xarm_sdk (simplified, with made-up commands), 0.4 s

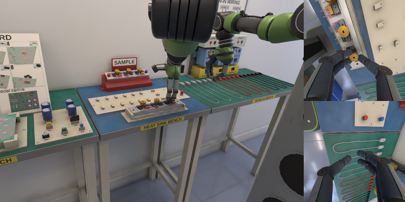R 432 -263 119, 34 -4 -94, 94 10 33, 13, tips 0 -16 146, 12 15 147, -12 14 146. L 420 -24 59, 0 0 -100, 91 -42 0, 12, tips 0 17 145, 12 -13 146, -12 -13 146. Base. Camera -190 427 392, 77 -46 -43, -48 -87 7
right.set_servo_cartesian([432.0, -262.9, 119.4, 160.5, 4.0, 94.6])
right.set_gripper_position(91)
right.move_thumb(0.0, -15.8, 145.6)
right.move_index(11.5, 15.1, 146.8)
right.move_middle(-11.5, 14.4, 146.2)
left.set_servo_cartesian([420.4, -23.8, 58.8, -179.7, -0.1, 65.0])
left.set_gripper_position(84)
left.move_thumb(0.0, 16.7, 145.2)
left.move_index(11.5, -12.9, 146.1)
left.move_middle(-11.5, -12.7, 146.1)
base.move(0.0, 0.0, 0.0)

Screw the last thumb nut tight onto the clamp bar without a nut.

right.set_servo_cartesian([432.3, -263.0, 119.2, 160.6, 4.0, 94.6])
right.set_gripper_position(93)
right.move_thumb(0.0, -15.7, 145.6)
right.move_index(11.5, 14.6, 146.2)
right.move_middle(-11.5, 15.5, 146.1)
left.set_servo_cartesian([421.1, -23.0, 59.2, -179.8, -0.1, 80.4])
left.set_gripper_position(97)
left.move_thumb(0.0, 18.2, 145.2)
left.move_index(11.5, -14.7, 146.3)
left.move_middle(-11.5, -14.6, 146.4)
base.move(0.1, 0.0, 0.0)
